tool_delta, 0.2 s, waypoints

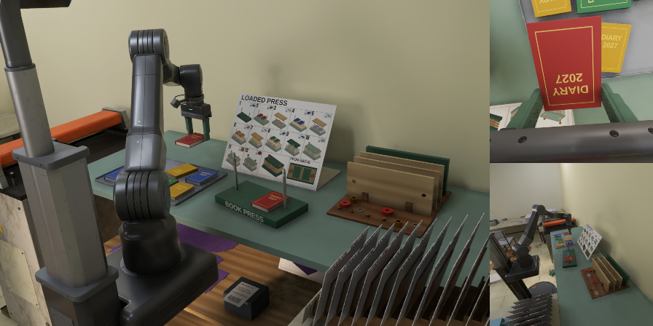R -209 596 1715, 0 100 0, -77 0 64, 73. Base. Camera 760, -3 39 92, 100 7 0

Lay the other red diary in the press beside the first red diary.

R500452480500500502490 B500500500
